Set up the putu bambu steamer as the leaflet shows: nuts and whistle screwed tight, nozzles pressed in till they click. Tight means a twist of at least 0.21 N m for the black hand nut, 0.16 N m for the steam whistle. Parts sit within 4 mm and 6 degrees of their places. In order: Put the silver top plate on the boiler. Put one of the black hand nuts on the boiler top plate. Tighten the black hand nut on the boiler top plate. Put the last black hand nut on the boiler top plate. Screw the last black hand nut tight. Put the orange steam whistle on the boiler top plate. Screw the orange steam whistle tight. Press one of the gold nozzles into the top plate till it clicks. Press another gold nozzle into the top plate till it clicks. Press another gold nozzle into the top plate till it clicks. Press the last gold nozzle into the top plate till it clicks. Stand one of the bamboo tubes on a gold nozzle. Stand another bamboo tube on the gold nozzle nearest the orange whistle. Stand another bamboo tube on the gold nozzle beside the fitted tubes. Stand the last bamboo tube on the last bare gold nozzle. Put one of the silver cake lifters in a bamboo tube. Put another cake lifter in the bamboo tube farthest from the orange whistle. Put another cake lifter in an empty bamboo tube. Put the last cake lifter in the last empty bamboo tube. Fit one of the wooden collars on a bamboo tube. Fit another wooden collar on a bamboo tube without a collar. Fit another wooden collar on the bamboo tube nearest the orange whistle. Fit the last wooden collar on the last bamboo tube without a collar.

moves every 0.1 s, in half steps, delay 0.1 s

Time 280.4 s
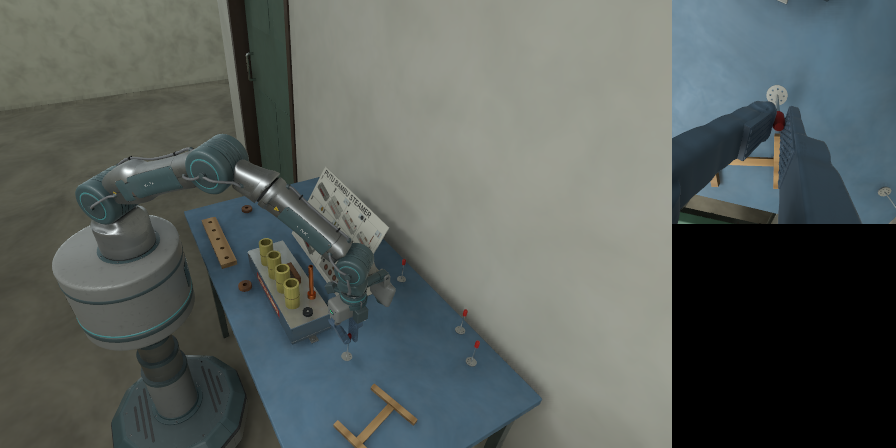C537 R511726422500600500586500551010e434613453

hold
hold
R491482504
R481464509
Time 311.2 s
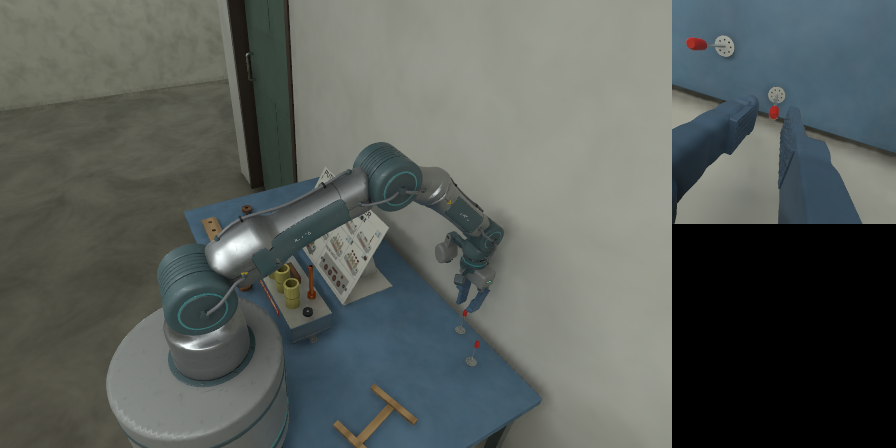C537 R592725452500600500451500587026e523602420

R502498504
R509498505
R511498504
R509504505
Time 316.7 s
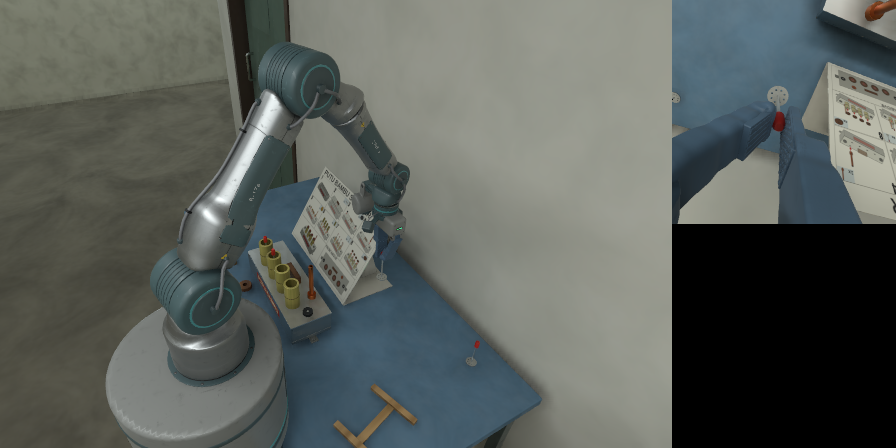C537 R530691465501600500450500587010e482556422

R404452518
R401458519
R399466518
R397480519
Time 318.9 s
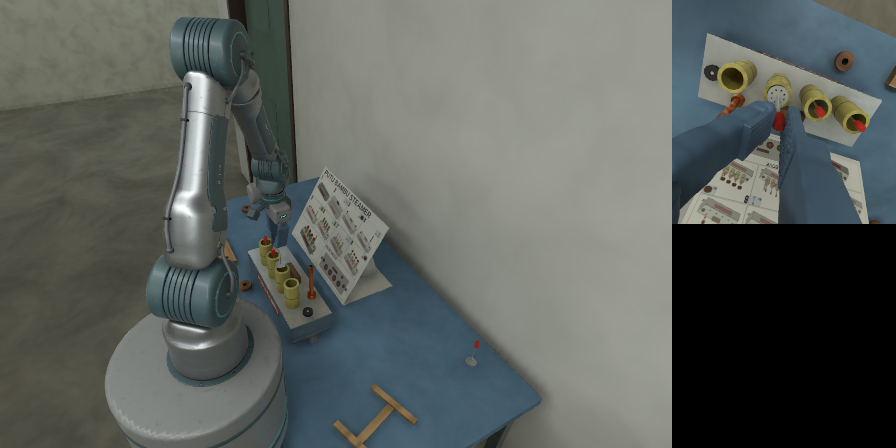C537 R460693479500600500449500586010e448549429

hold
hold
R499500497502500501500
R500504496
R503508495502500504500
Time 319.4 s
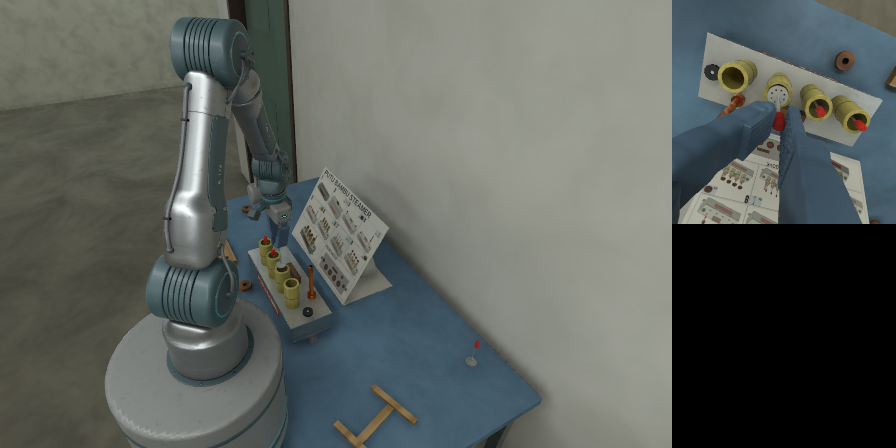C537 R460694479500600500449500586010e448549429

R503510495504500505500
R503508495505500503500
R502506497503500502500
R499506497
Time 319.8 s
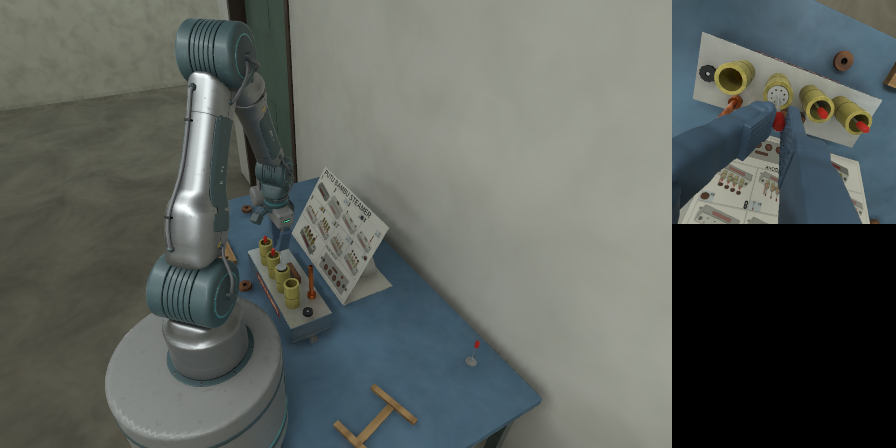C537 R461696479497600502449496586010e450549430

R499510497
R499518497
R499528497
R499540497
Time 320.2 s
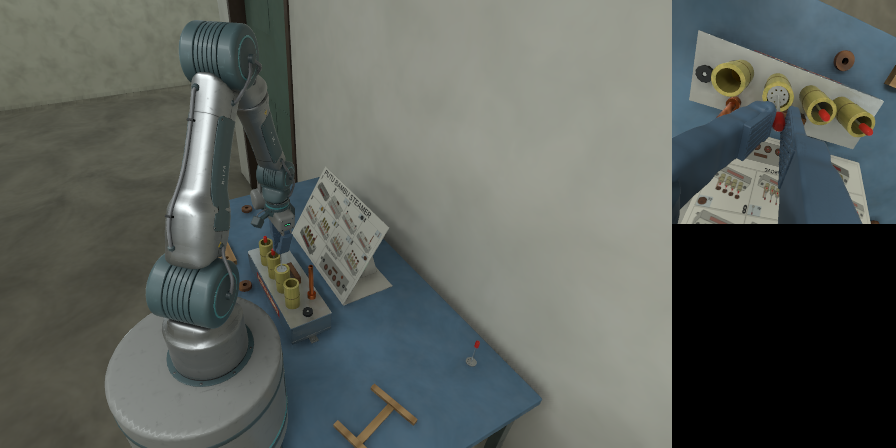C537 R461699479497600503449496586010e451551432

R498548499
R499548497
R499544497
R499532497
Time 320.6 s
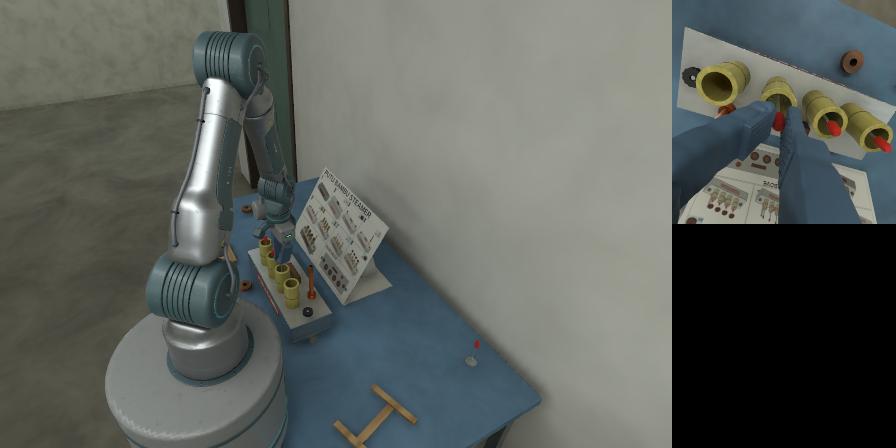C537 R461709479497600503449496586010e453557440

R499520497
R499508497
hold
hold
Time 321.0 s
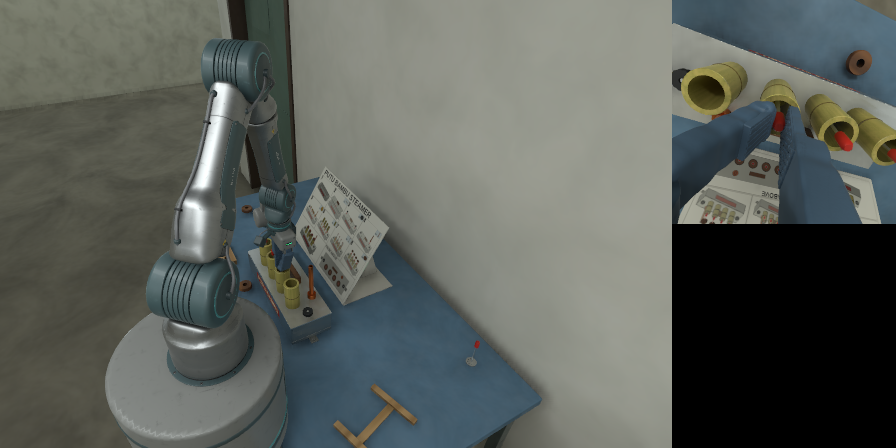C537 R461714479497600503449496586010e454560444

R499500497500500500511
hold
hold
hold
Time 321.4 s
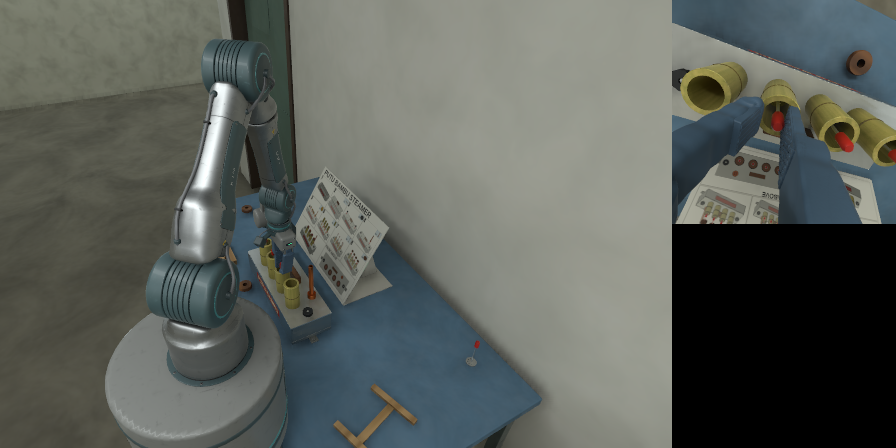C537 R461715479497600503449496586021e454561445

R498494499
R497488501
R496480502
R496472500
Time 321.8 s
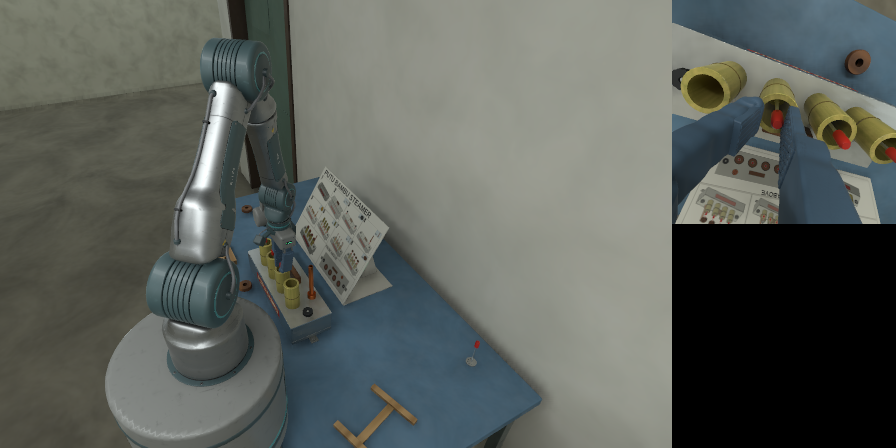C537 R461713479497600503449496586021e454560444

R500456496
R507434492
R523428488500500500505
R542442481
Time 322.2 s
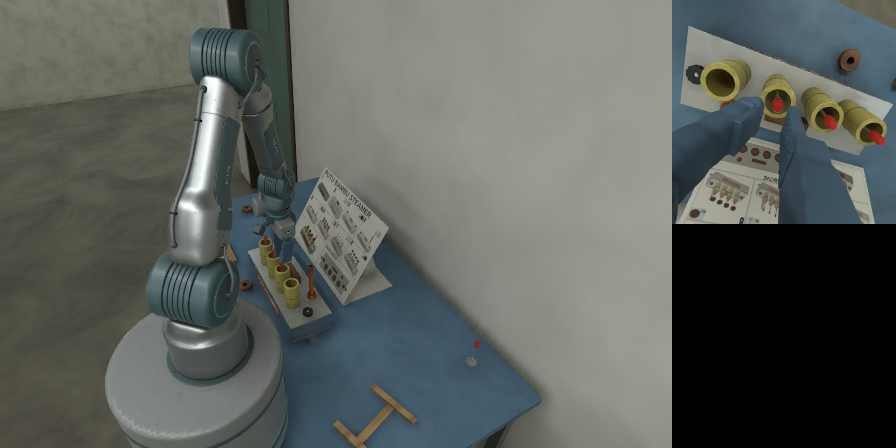C537 R462703479497600503449495586021e452554437

R566466472
R584484464
R595496459498500499500
R598502456
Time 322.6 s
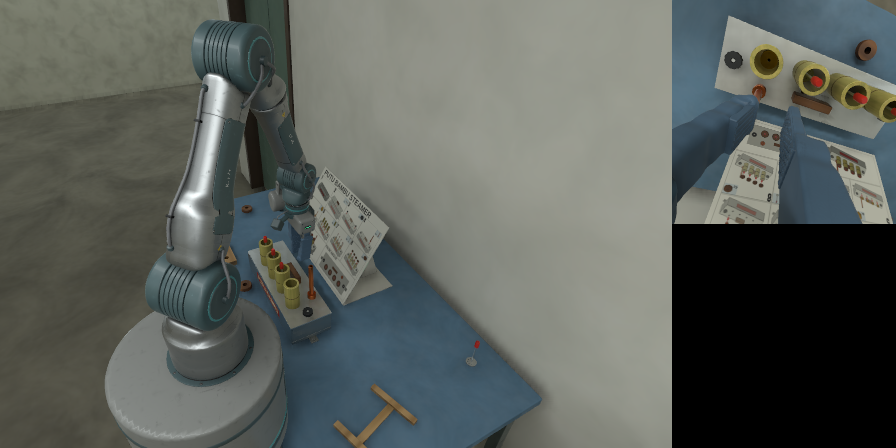C537 R477696473496600503449495586026e457550428

R600506457
R600512457499500497500
R598518456498500496500
R597522458
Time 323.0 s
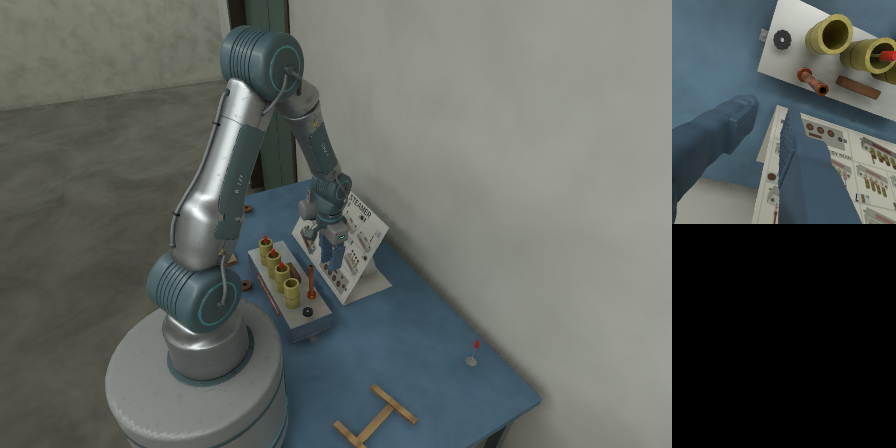C537 R498699464496600503449496586026e469552424

R597524458
R598526456
R598528456
R599526459498500496500
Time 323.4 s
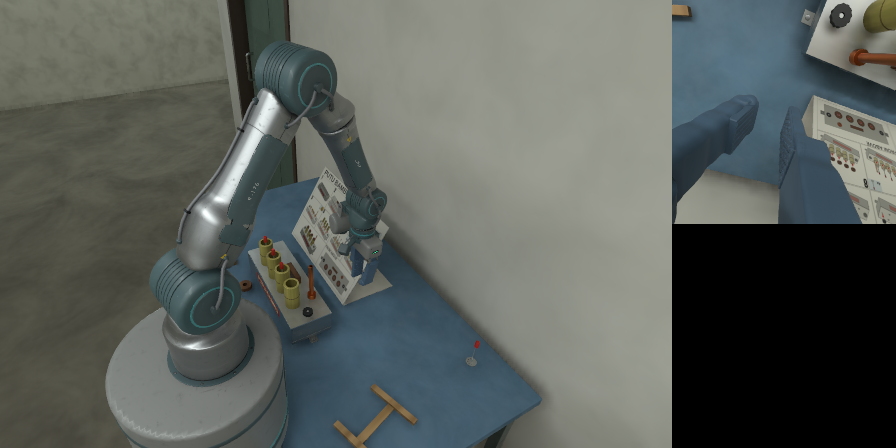C537 R519704456496600502449496586026e482557422

R599526459
R597526458
R597526458499500497500
R598526461
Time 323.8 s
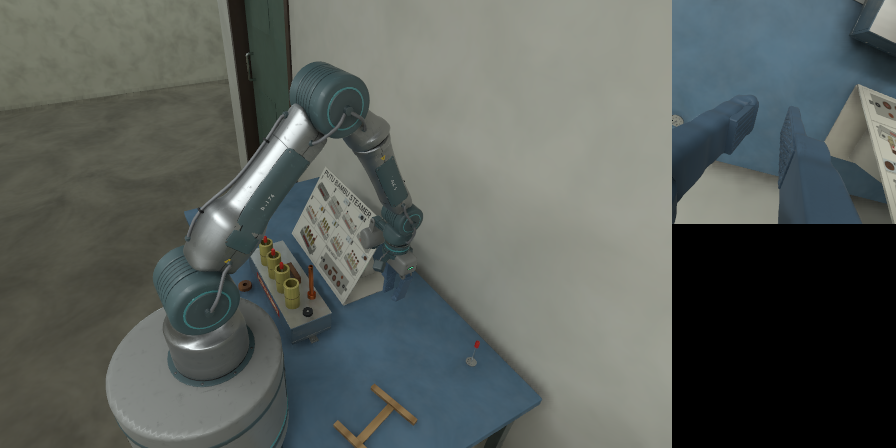C537 R540710448497600501448497586026e496565419

R596526460498498496500
R596526460
R597526460
R597526461
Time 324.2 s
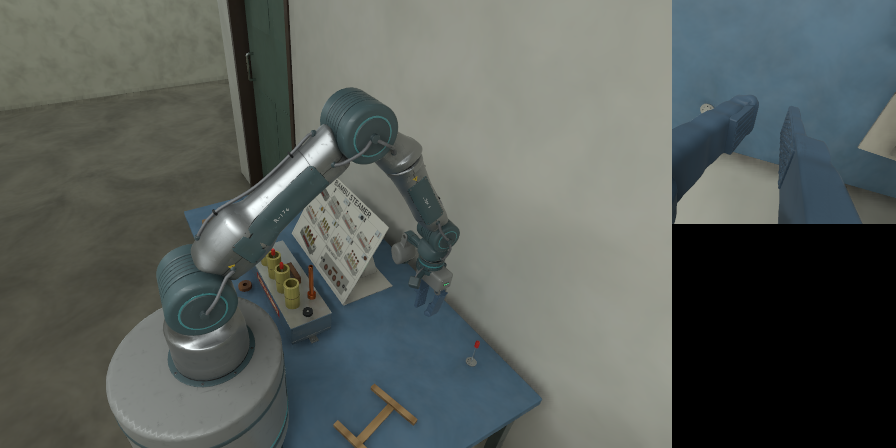C537 R562716439498600501448498585026e508574415

R597526461500500496500
R597526461
R590524461
R579522467
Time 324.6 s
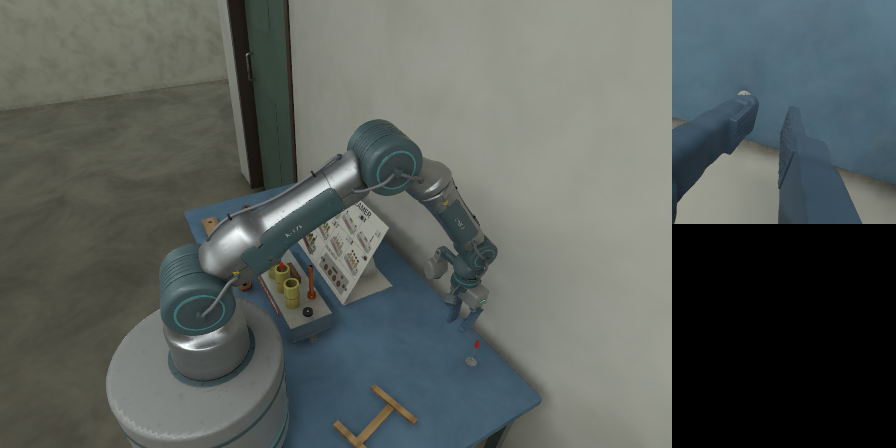C537 R583722431499600501448499585026e519586410

R560516476
R537510485498500496500
R519504493
hold
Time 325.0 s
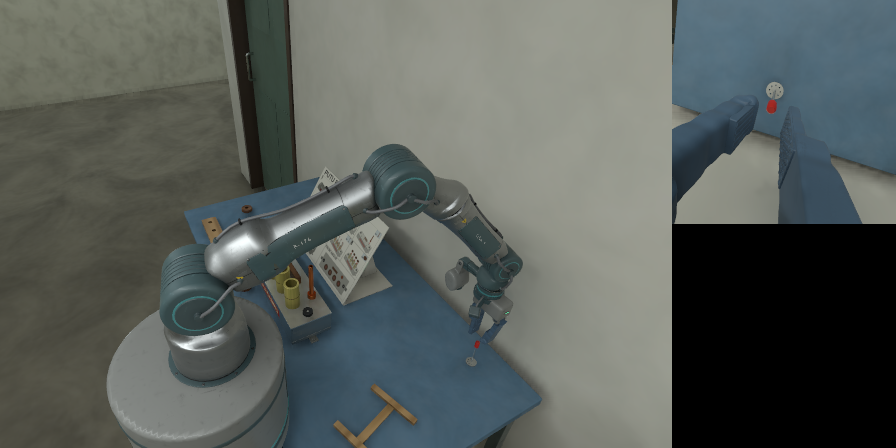C537 R594726426499600500448500585026e526596406

hold
hold
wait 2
R497496505
hold
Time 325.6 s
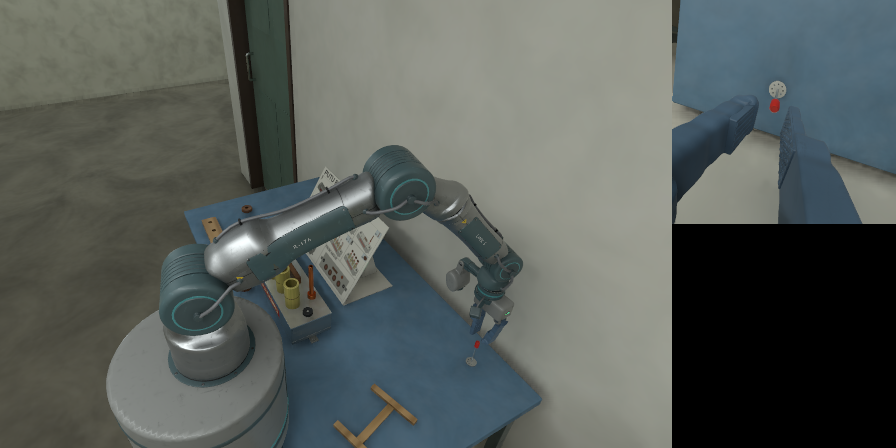C537 R595726426500600500448500585026e526597406

hold
hold
R498498499
R499500497
R501510498
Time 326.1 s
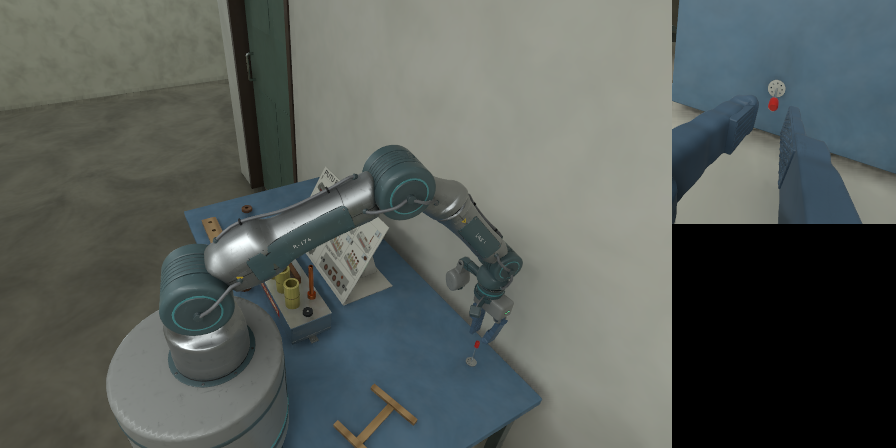C537 R595726426500600500448500585026e526597406

R501520498
R500534500
R498542499
R497536501
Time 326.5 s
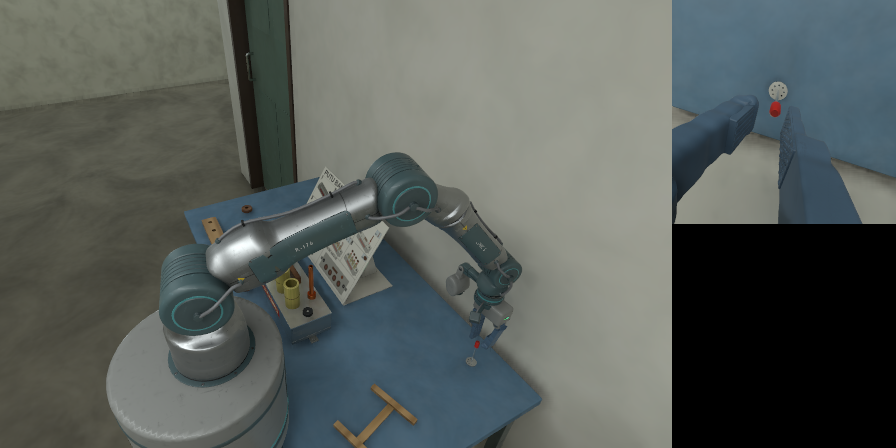C537 R595732426500600500448500585026e528601407

R498522499
R499510497
R499506494
hold
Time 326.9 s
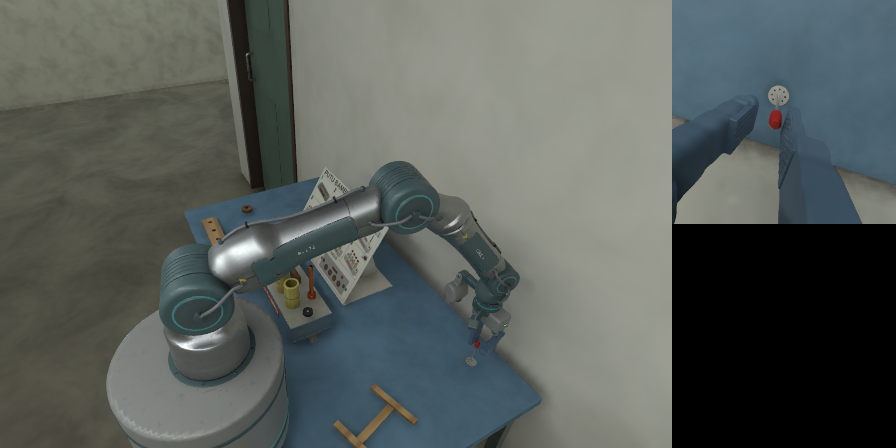C537 R596737425500600500448500585026e529605407

R498498499
R497496501500500500474
hold
hold
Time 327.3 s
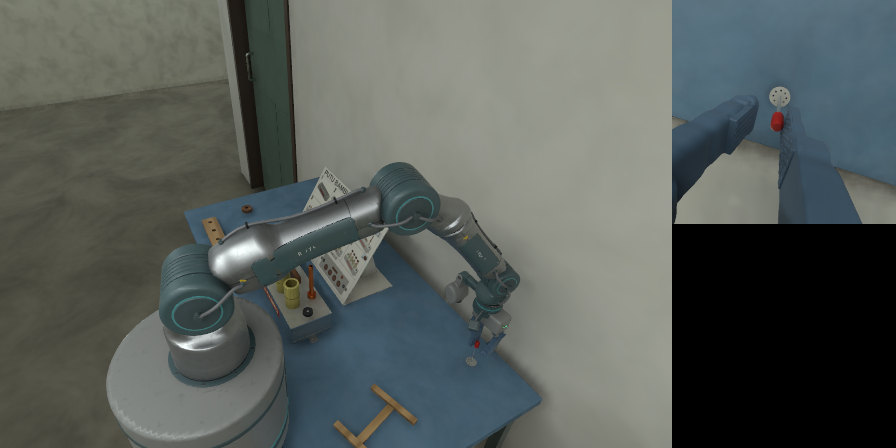C537 R596737425500600500448500585025e529605406

hold
hold
hold
hold
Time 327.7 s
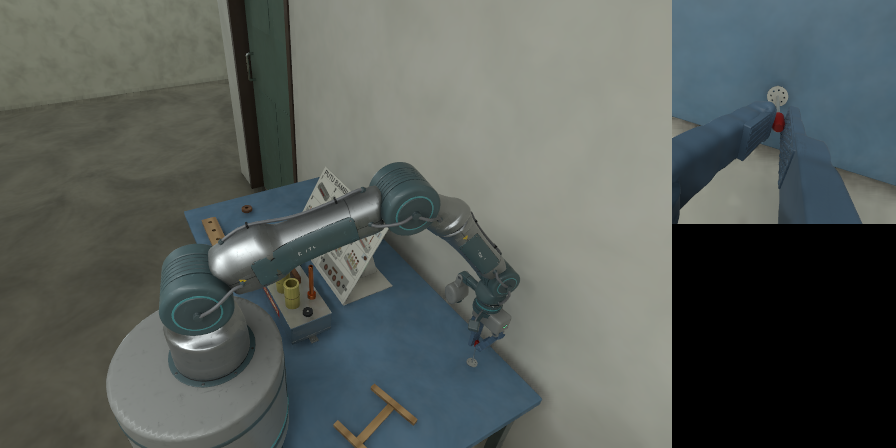C537 R596737425500600500448500585010e529605406

R498490499
R498480499
R497462501
R497450501
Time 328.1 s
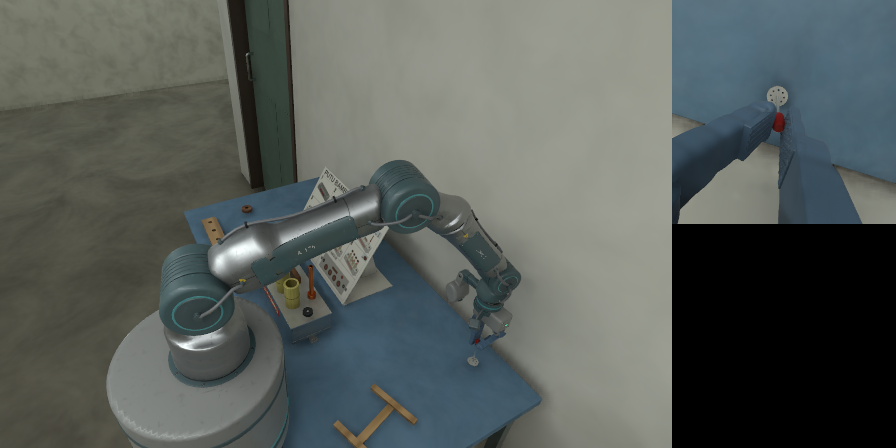C537 R596735425500600500448500585010e529604406

R499450502
R497464501
R497480501
hold
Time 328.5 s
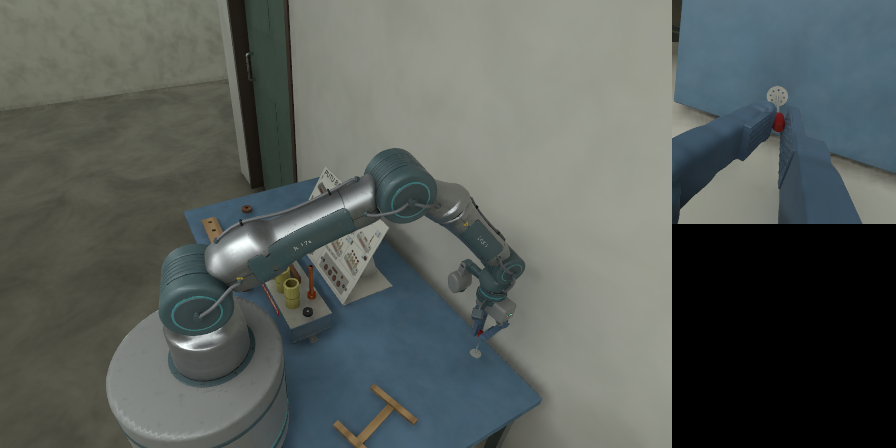C537 R596726425500600500448500585010e527598406

R497496501
hold
R497494498
R494488491
R486476480
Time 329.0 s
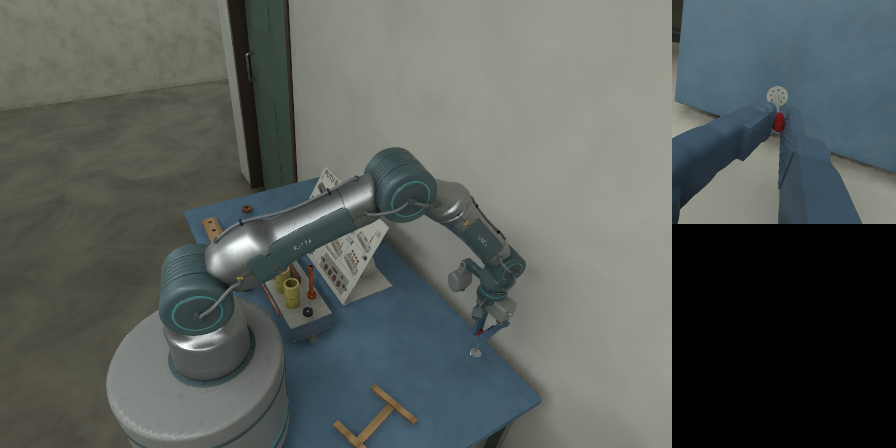C537 R596726425500600500448500585010e527597406

R477460460
R470446442
R465442427
R462444420
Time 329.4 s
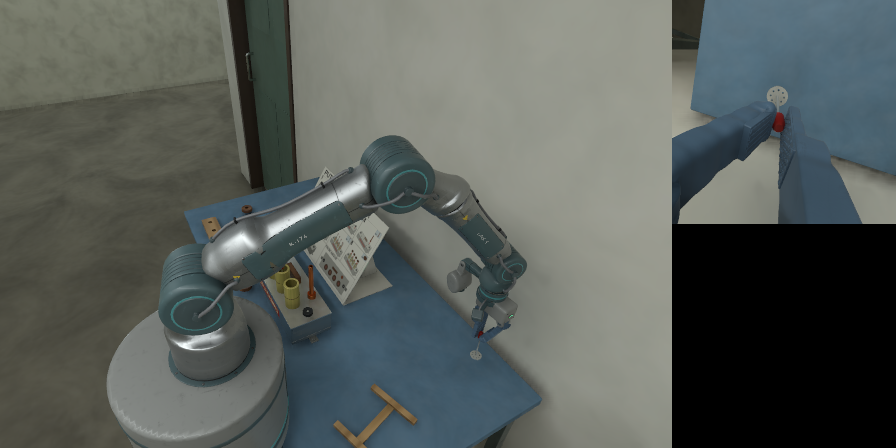C537 R592719417501600500448500585010e523588401

R460444417
R460444417
R460444417499498502500
R460446417
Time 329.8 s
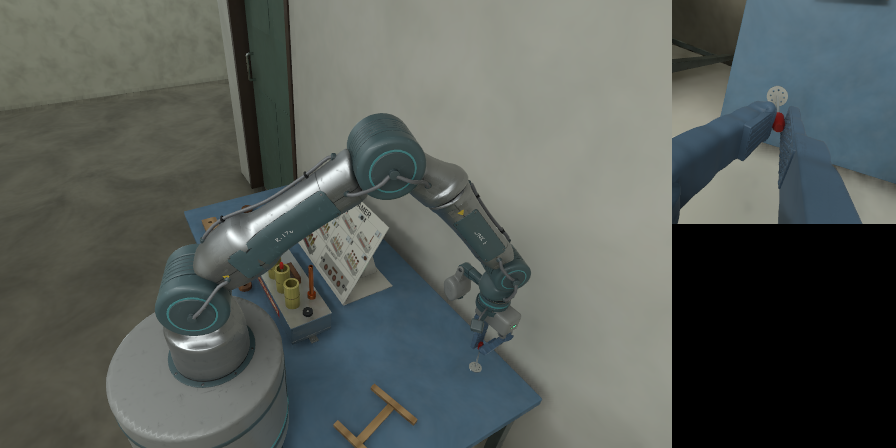C537 R584707400501600501448500585010e516575390

R459444418
R459444418
R462442425
R468444435
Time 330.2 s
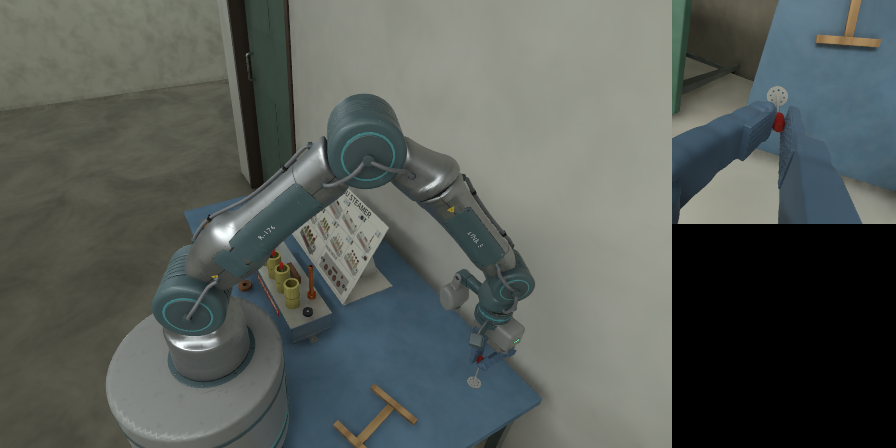C537 R576695382501600501447500585010e507564381

R476456455
R485470472
R491484487
hold
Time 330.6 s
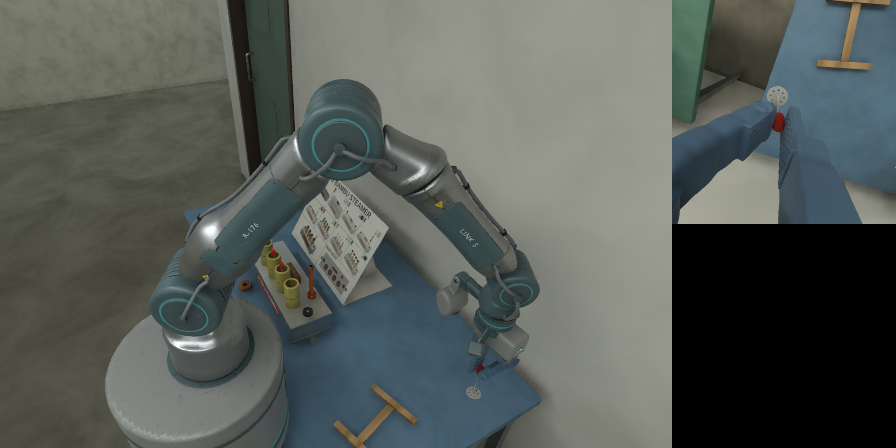C537 R571686371500600501447499585010e500558376

hold
hold
B500501500
B500506500
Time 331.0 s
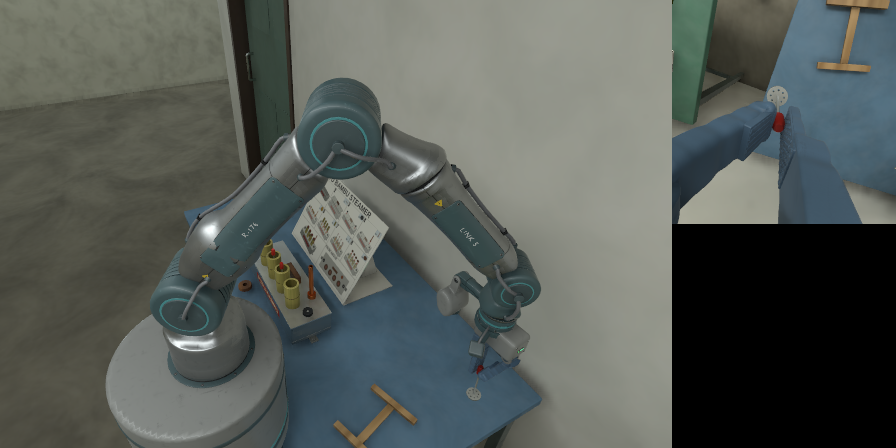C537 R571686371500600500447500585010e499558376

B500512500
B500519500
B500526500
B500533500
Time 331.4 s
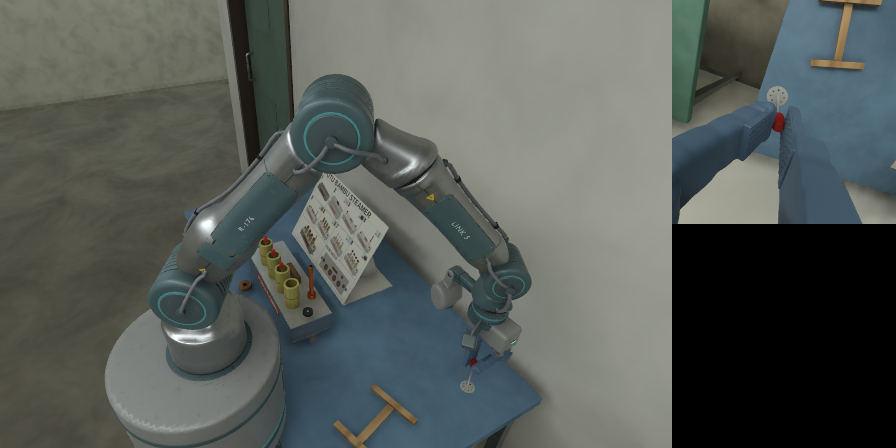C537 R568686376500600500447499585010e497558380

R497496501 B500539500
B500544500
B501549500
B501554500
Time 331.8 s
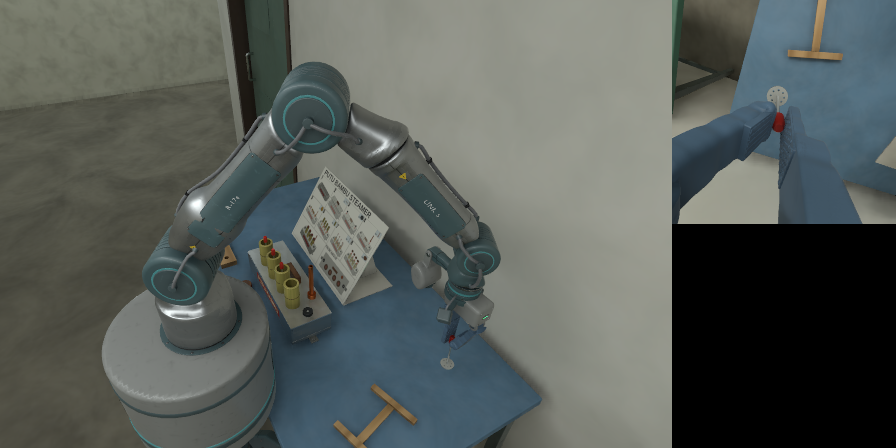C537 R560686391500600500447500585010e489558394

B500559500
B500563500
B500566500
B500569500
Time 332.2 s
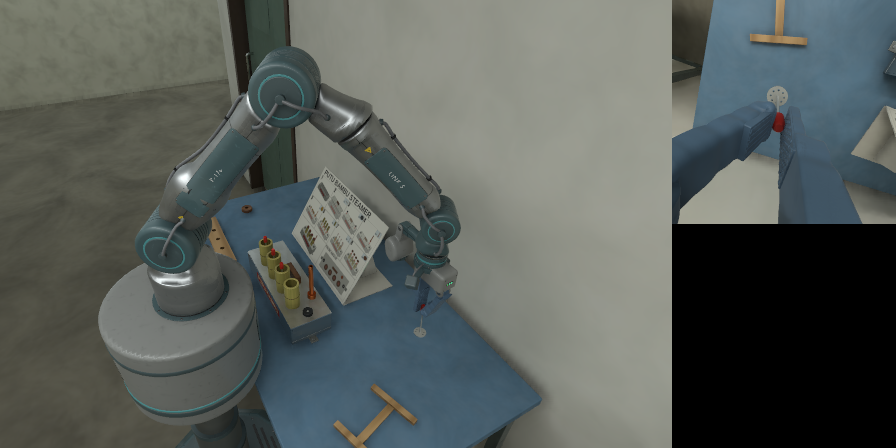C537 R548686414500600500447500585010e478558416

B500572500
B501573500
B501574500
B500574500
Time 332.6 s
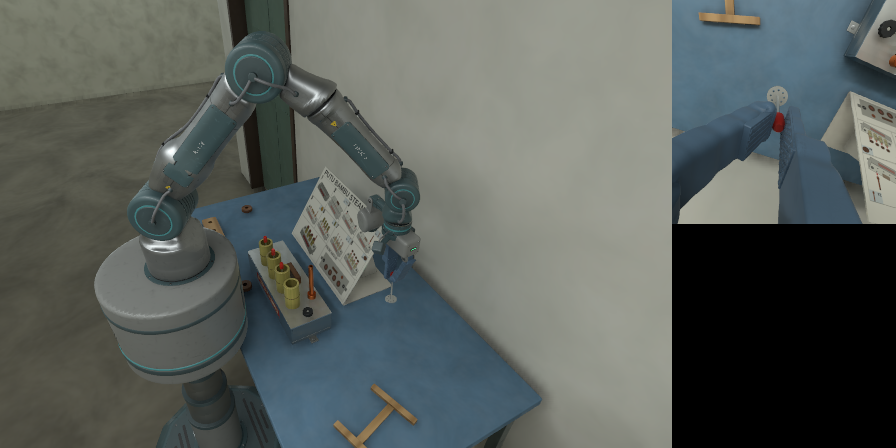C537 R534686441500600500447500585010e464558443

B500574499
B500573499
B501571500
B501569500
